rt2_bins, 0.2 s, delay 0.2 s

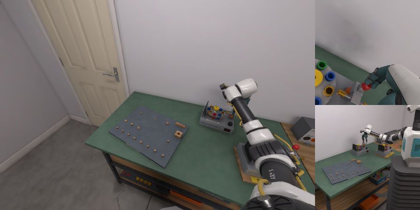R 432 -704 1035, -9 -6 -99, 52 -85 0, 77, tips 15 1 125, 24 92 126, 6 93 125, -10 40 66, -21 39 59. Base. Head -22 38. Camera 75 -39 1524, 72 -29 -62, -38 -93 0

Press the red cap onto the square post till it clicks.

0 128 128 122 128 128 128 51 128 128 128 128 128 128 128 128 128 128 128 128 128 128 128 128 128 128 128 128
